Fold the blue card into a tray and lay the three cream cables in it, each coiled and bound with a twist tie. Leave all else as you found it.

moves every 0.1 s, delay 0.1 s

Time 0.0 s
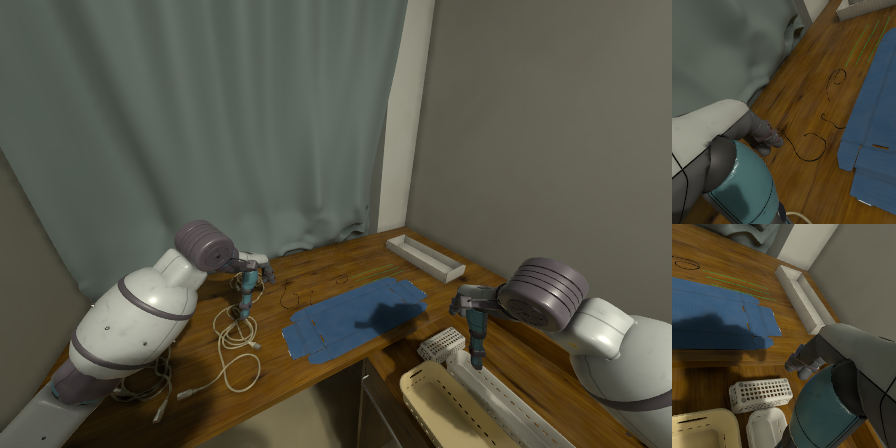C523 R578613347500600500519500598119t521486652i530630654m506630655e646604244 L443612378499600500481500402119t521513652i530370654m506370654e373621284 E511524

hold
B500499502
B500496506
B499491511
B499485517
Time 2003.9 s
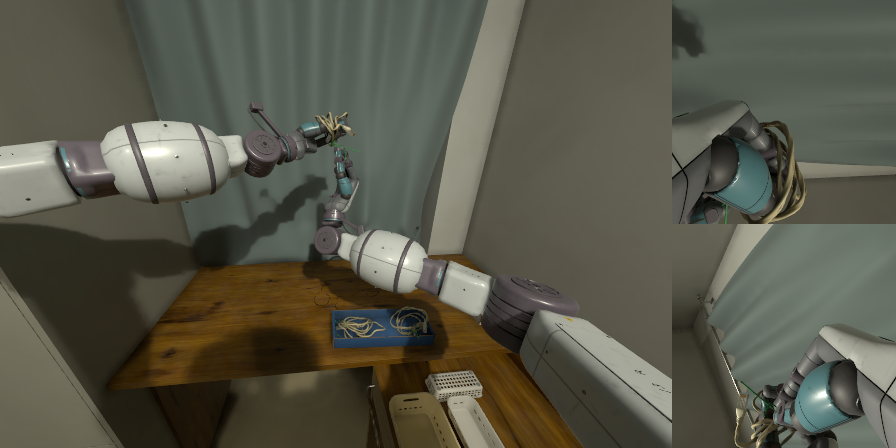C522 R503516416474404494546482587000t520554653i525566656m509556579e586576328 L503498423591462515504471404000t517441650i530441653m506434655e376518309 E500523

R510508497511519481500e518489496 L506508495502497499500e504490499
R510509496511521483500e514492496 L506510494501497498500e504492500
R510509496512523485500e511494497 L506511494501497498500e504494501
R511509496514524488500e507495498 L506510495501497498500e505494501
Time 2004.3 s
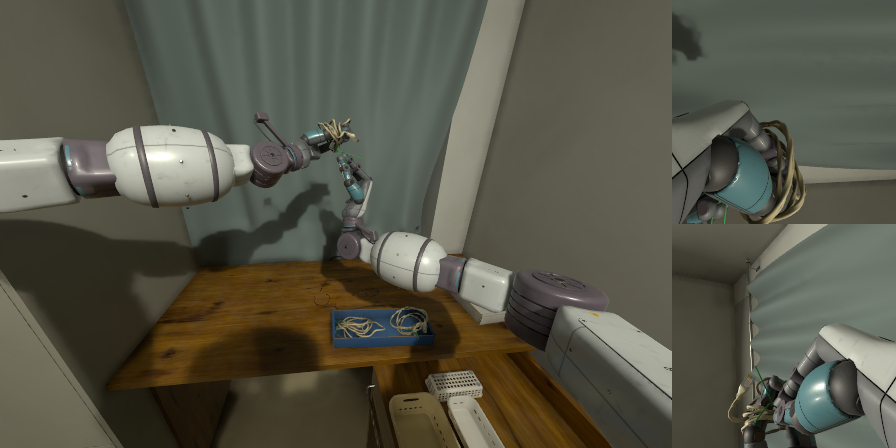C522 R506521415446417491558455568000t520554653i525566656m509556579e594572326 L505502421590460518508473404000t517441650i530441653m506434655e377514308 E500523

R509511496514524490500e504499499 L506513496501497499500
R509510496515524492500e502500500 L506511496502496499500
R509509495516524493500e501499500 L506510495502496499500
R510510494517524493500e500499500 L507511494501496498500
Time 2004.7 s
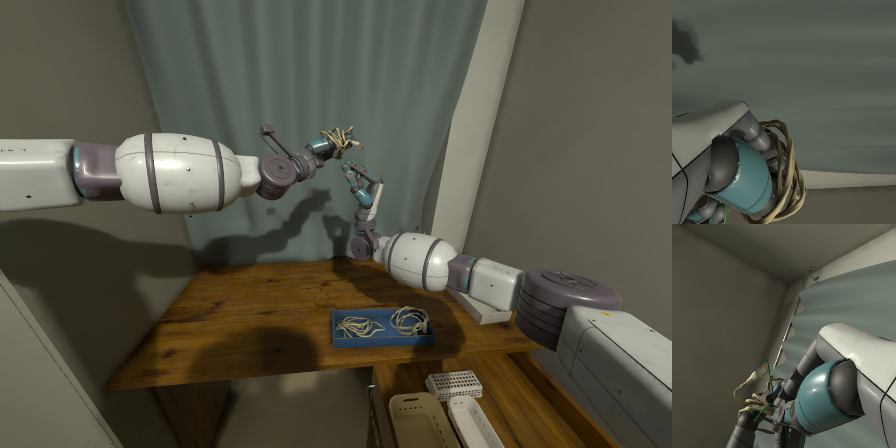C522 R509525413431428498568435533000t520554653i525566656m509556579e597571325 L508506419588458522512475404000t517441650i530441653m506434655e379512309 E500523

R510509495517523494500e501499500 L507511495501497498500
R509509495517523494500e502498500 L507511495501497499500
R508511495516522494500e504499499 L505512496501496499500
R505504497511514497500 L503504497
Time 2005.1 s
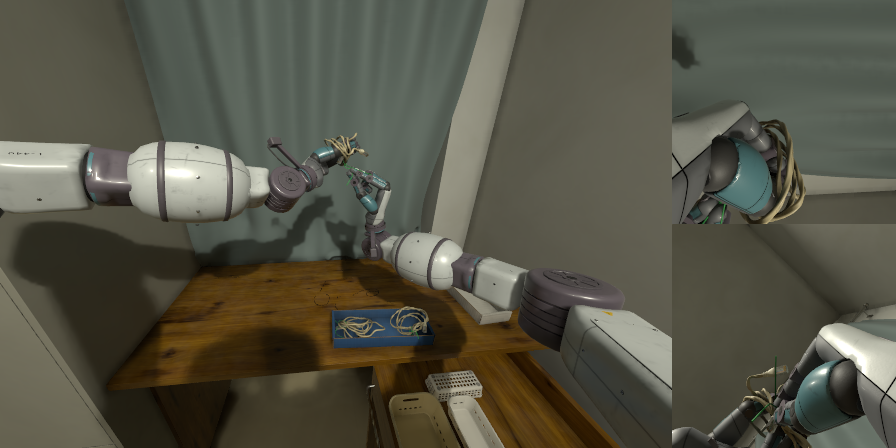C522 R513530411425434507566425493000t520554653i525566656m509556579e598571325 L510511417586456526516476404000t517441650i530441653m506434655e382512311 E500523

R502501498
L500501500
hold
hold
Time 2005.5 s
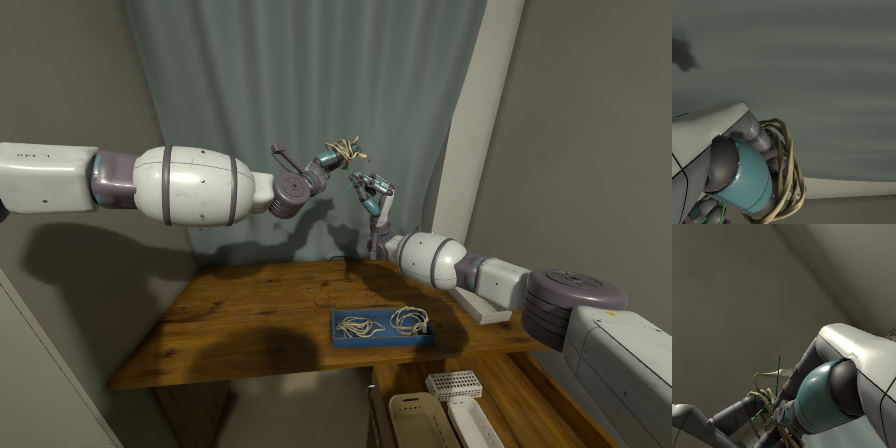C522 R514531411424435510562425477000t520554653i525566656m509556579e598571325 L511513416585455527518477405000t517441650i530441653m506434655e383512311 E500523

hold
hold
hold
hold
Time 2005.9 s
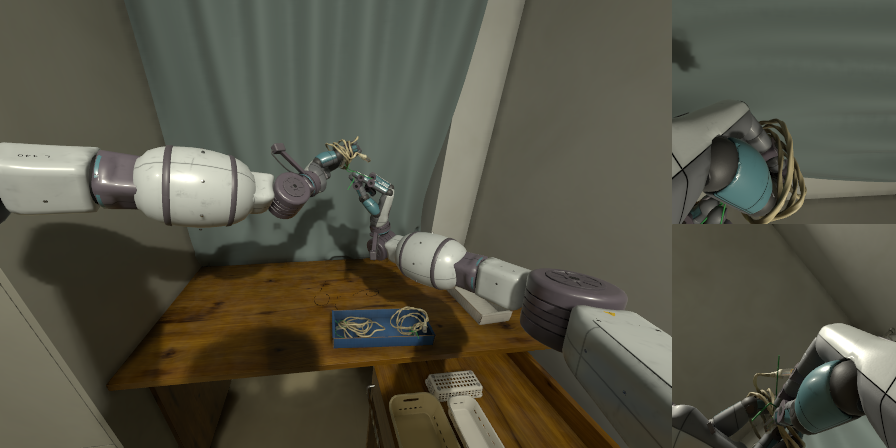C522 R514531411424435510562425478000t520554653i525566656m509556579e598571325 L511513416585455527518477404000t517441650i530441653m506434655e383512311 E500523

R496496502493491502500 L497495502500502500500
R492492505487481504500 L495491504499503501500
R490490506483476506500e495500502 L493489505499503502500
R490490505483475506500e497499501 L492489505498503502500
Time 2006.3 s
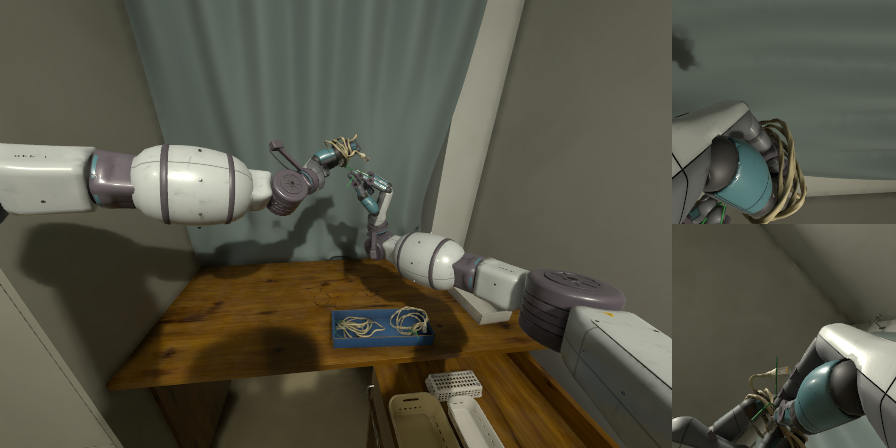C522 R513530411425434506566425493000t520554653i525566656m509556579e597571325 L510511417586455526516476404000t517441650i530441653m506434655e382512311 E500523

R491490505483476507500e499500501 L493488505498504501500
R491490505483476507500e499501500 L494488504499504501500
R491490505484476508500e499501500 L494490505499504502500
R491489505485476509500e498501501 L494487505499503502500
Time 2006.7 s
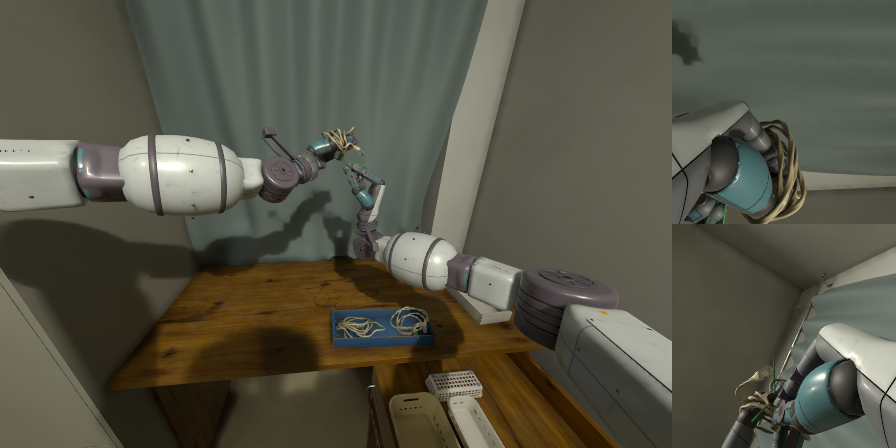C522 R510526413430428497568433529000t520554653i525566656m509556579e596571326 L508507419588457522512474404000t517441650i530441653m506434655e380513309 E500523

R489492504486477511500e495504502 L494490505498503502500
R489491503487477513500e492505502 L493489505499503501500
R489489503488478515500e488505503 L493488505499504501500
R489490503488480517500e486508503 L494490505499504501500
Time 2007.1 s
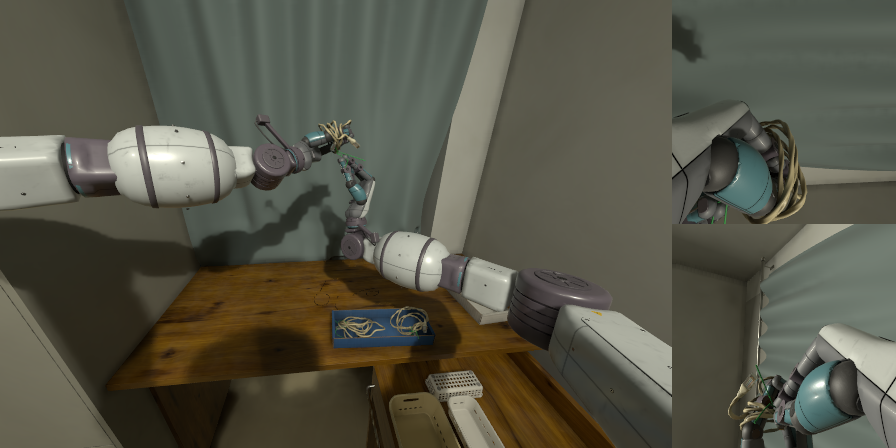C522 R506520415446416490558455568000t520554653i525566656m509556579e593572326 L505501421590460518508473404000t517441650i530441653m506434655e377514308 E500523

R490491502489482520500e482512504 L494492505498503502500
R490490501489484522500e478513504 L495491504499503501500
R491489500489486524500e475513504 L495490503499503501500
R490489499488487525500e474513504 L495493504499502501500
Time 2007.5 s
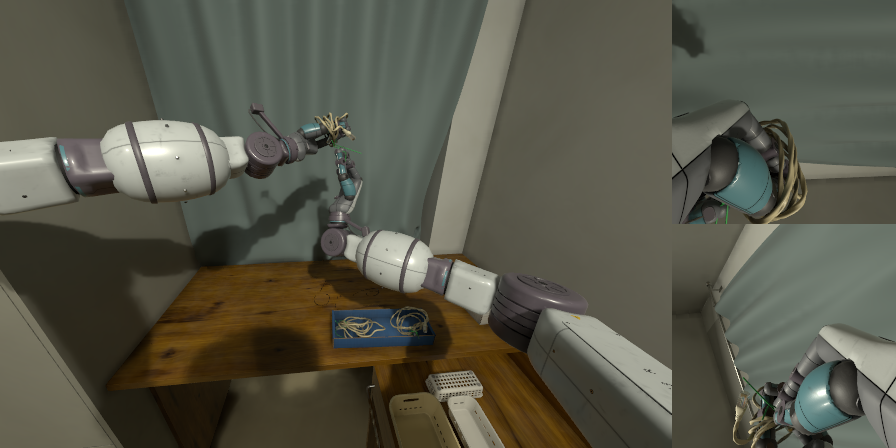C522 R503516416474404493545482587000t520554653i525566656m509556579e586576328 L503497422591462514503471404000t517441650i530441653m506434655e376517308 E500523

R490489499488488525500e474512503 L495491504499502501500
R491488499487489524500e474510503 L495491503499503501500
R492487498486489524500e474508502 L495492504499503501500
R492487498484489524500e474507502 L495492504499502501500
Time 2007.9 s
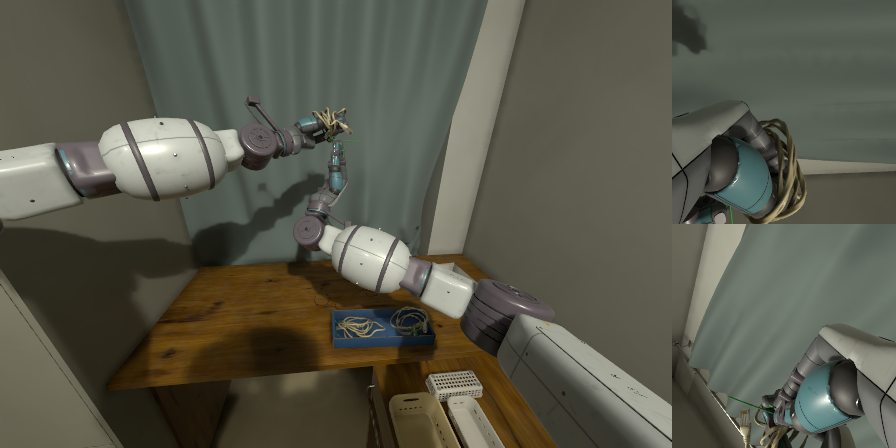C522 R501512416505400506532507594000t520554653i525566656m509556579e575581330 L502495424592464512501470405000t517441650i530441653m506434655e376521309 E500523

R492486498484489523500e473505503 L496491503499502501500
R493486497485490521500e474503503 L496492503499503501500
R496491498490494514500e483501502 L497496502
hold
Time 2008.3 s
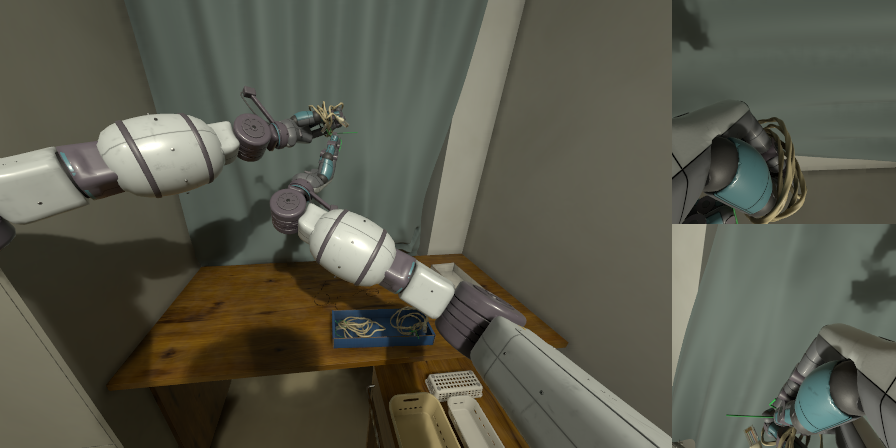C522 R499506417537413533507538592000t519554653i525566656m509556579e565583331 L499491426594466509497468405000t517441650i530441653m506434655e376525311 E500523

L500500501
hold
L501499500
hold
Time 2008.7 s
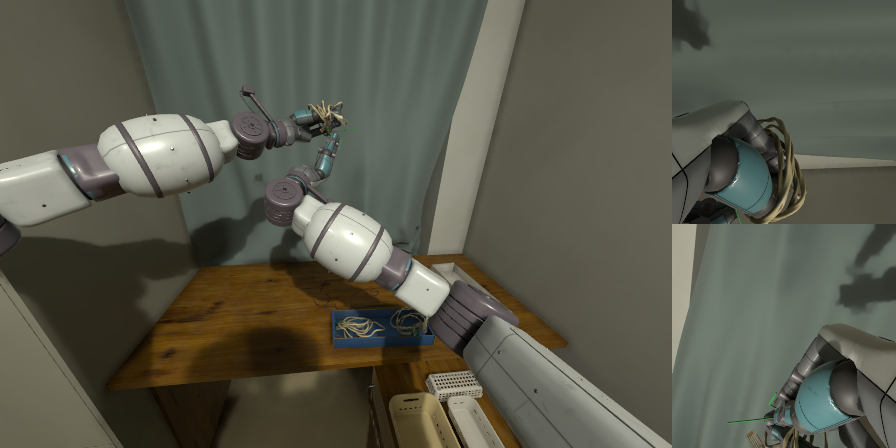C522 R499505417541417537503542591000t519554653i525566656m509556579e563583331 L499491426594466508496468405000t517441650i530441653m506434655e376526311 E500523

R499499499
L500499499
hold
hold
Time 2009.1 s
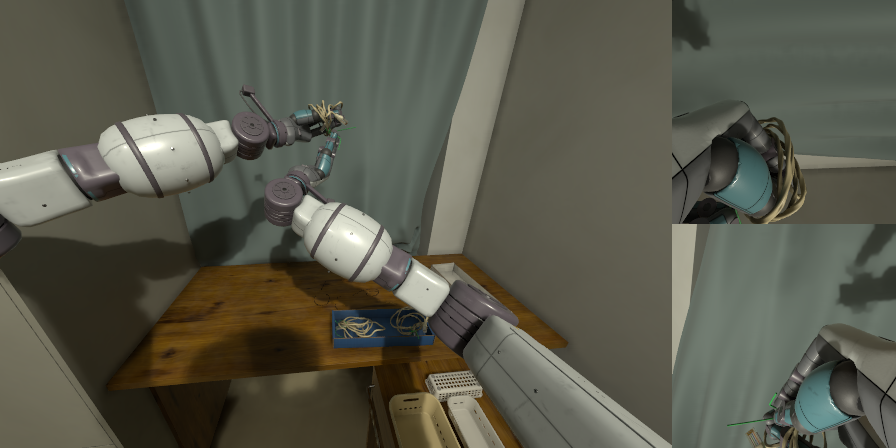C522 R498505417541416537503542591000t519554653i525566656m509556579e563583331 L499490426594466508496468405000t517441650i530441653m506434655e376526311 E500523

hold
R500500499
Rt507539481i508461480 Lt509473486i499521489
R500499500t507536482i507463481 Lt509476488i499519490m501513493
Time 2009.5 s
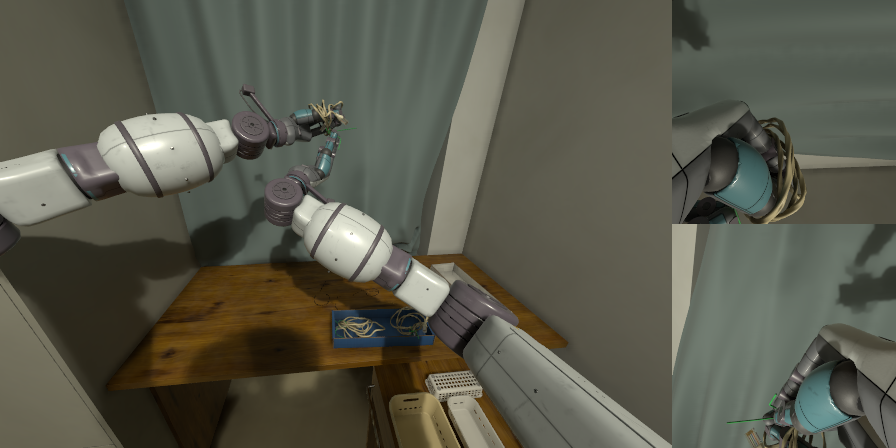C522 R498505417541416537503542591000t519554653i525566656m509556579e563583331 L499490426594466508496468405000t517441650i530441653m506434655e376526311 E500523

R501498501t506535483i506464482 Lt508477489i499518491
R501498501t506528488i506471487m500500502 Lt508478490i499517492m501512494
Rt504508496i502489495m500500507 Lt508479490
Rt502491499i498508500m500497510 Li499517492
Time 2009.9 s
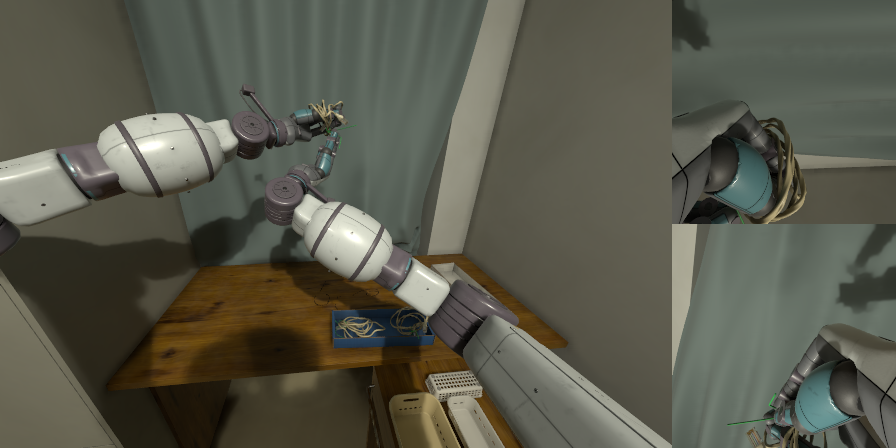C522 R499504417541416537503542591000t519554653i525566656m509556579e563583331 L499490426594466508496468405000t516441650i530440653m505434655e376526311 E500523

Rt502488500i498512501m500498510 Lt508480491
Rt502486500i498511500m500500507 Li499516492
Rt501491500i499505499m500501505 Lm501511494
Rt500497500i500500499m500501502
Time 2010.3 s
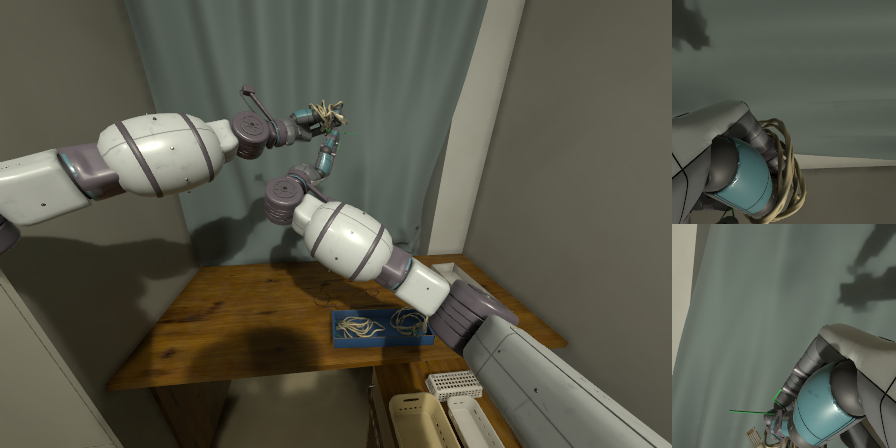C522 R499504417541416537503542591001t521543653i523576656m509553590e563583331 L499490426594466508496468405000t516441650i530440653m505434655e376526311 E500523

Rt500501500i500499500m500500501 Lt508481491
hold
R500499500i500499500
hold
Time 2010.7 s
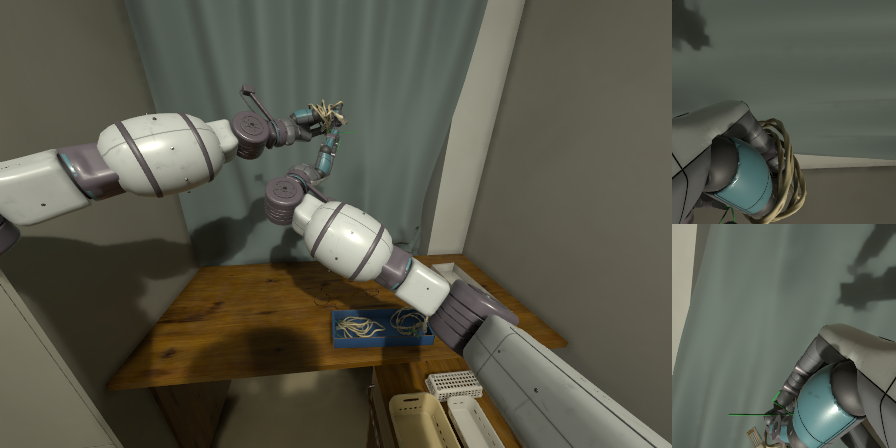C522 R499504417541416537503542591004t521540653i524576655m509554593e563583331 L499490426594466508496468405000t517441650i530441653m505434655e376526311 E500523

R499499500
hold
hold
hold
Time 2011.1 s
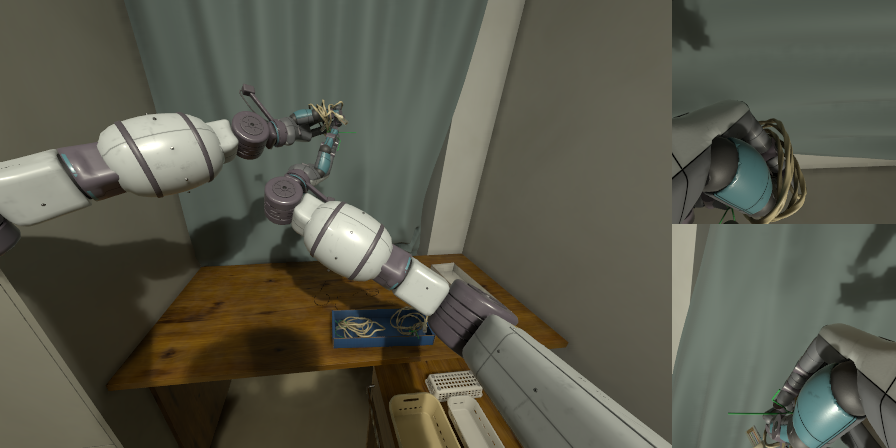C522 R498504417541416537503542591003t522541653i524575655m509554593e562583331 L499490426594466508496468405000t517441650i530441653m505434655e376526311 E500523

L500500500
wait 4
R500501501 L500501501
hold
hold
hold
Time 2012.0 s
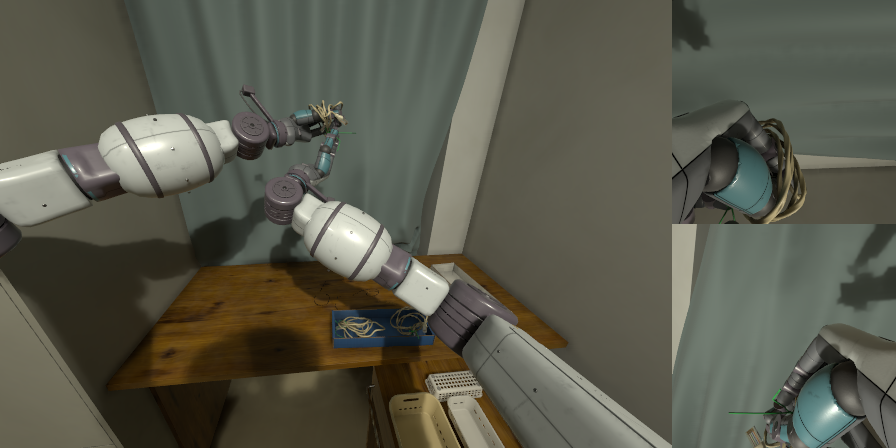C522 R499504417541416537503542591003t522541653i524575655m509554593e562583331 L499491426594466508496468405000t517441650i530441653m505434655e376526311 E500523

hold
hold
R499499501
R498498503
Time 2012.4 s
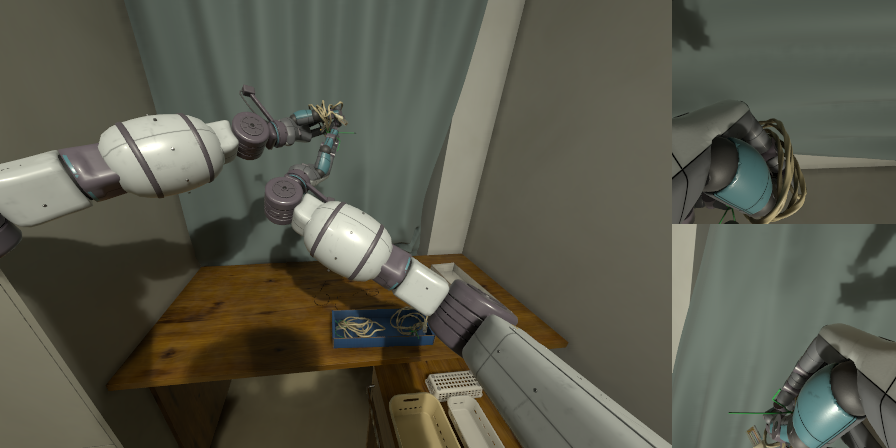C522 R499504417541416537503542591003t522541653i524575655m509554593e562583331 L499490426594466508496468405000t517441650i530441653m505434655e376526311 E500523

R497497503
R497497503
hold
hold
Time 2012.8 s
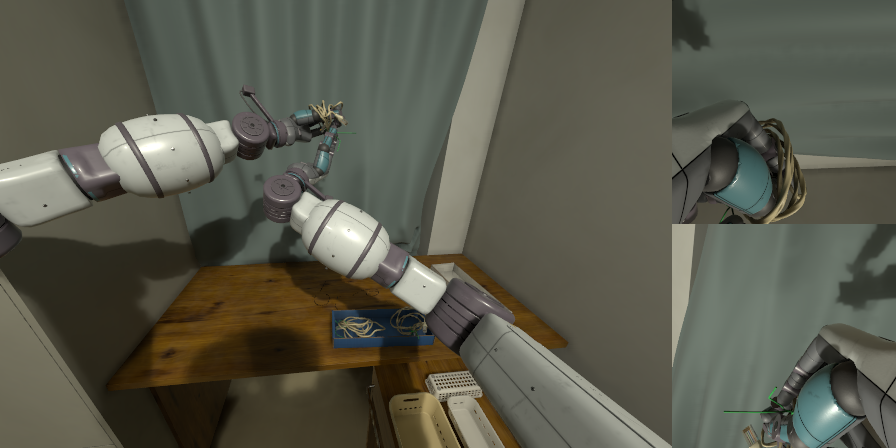C522 R497503418541416537503542591003t522541653i524575655m509554593e561582331 L499490426594466508496468405000t517441650i530441653m505434655e376526311 E500523

hold
Ri500498500
Rt500504500i501495500
hold
